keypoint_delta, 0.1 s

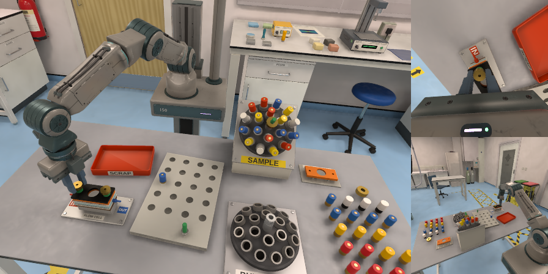R -328 550 442, 1 100 0, 47 0 88, 25. Camera 653, 3 63 77, 100 -5 0

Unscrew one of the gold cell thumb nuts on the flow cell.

R499499501523500501477501496
